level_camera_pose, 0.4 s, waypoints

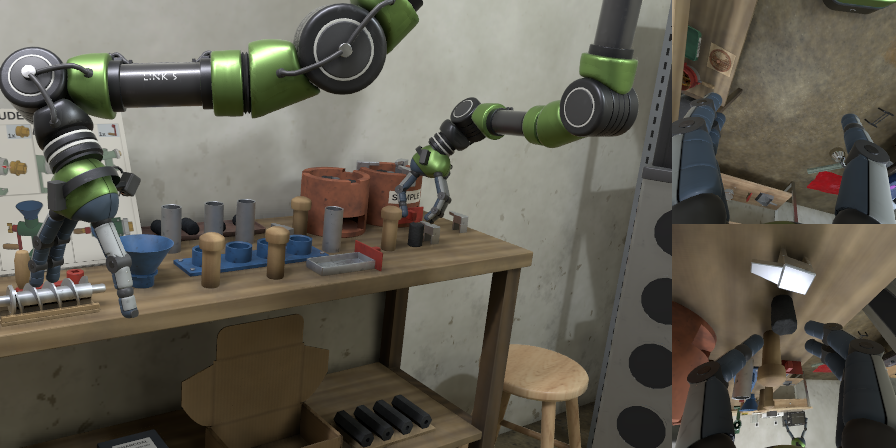R 209 384 1553, -19 91 -36, 84 -4 -54, 45, tips 0 -32 145, 12 31 146, -12 31 147. L -270 320 807, 0 100 0, 84 0 -55, 126, tips 0 75 145, 12 -74 147, -12 -74 147. Base. Camera 457, 2 26 96, 100 -8 0
R552596638481591464584496446045t500500500i500500500m500500500 L433580452500600500584500445126t500500500i500500500m500500500 B500500500

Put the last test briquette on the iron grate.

R552603638481591464584496446023t500509500i500492500m500491500
